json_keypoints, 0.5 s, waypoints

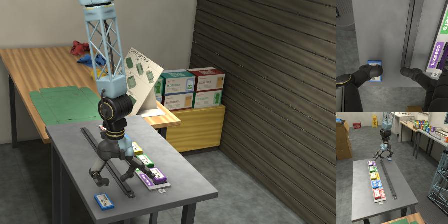R 436 -523 48, 4 -1 -100, 97 -24 4, 40, tips 0 -33 158, 30 125 157, 0 30 161, -30 124 157. Camera -317 -1491 846, 65 65 -39, 73 -68 10
{"arm": {"points": [431.5, -521.2, 167.8, 407.3, -515.3, 46.6, 465.4, -529.8, 49.1], "thumb": [0.0, -32.8, 157.6], "index": [30.3, 124.9, 156.8], "middle": [0.0, 30.4, 160.5], "ring": [-30.3, 124.2, 157.3]}}

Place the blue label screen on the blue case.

{"arm": {"points": [372.0, -544.7, 148.1, 349.0, -539.2, 26.7, 407.1, -553.5, 29.8], "thumb": [0.0, -32.5, 157.7], "index": [30.3, 124.8, 156.9], "middle": [0.0, 30.5, 160.4], "ring": [-30.3, 124.3, 157.3]}}
